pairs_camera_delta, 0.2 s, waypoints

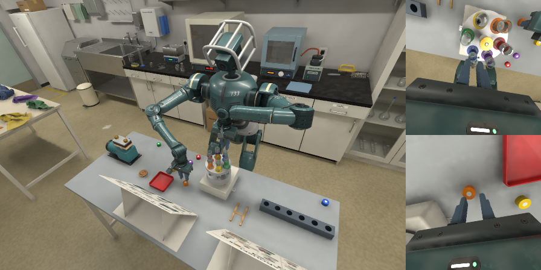R -107 247 1140, 7 78 62, -87 -25 41, 28. L 111 57 992, 8 78 62, -87 -26 43, 15. Base. Camera 943, -8 -78 -63

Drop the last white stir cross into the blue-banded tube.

R: position x=+1 y=+2 z=+0 grip=+13 | L: position x=+2 y=+7 z=+4 grip=-2 | base forward=+0 left=+0 turn_left=+0.0
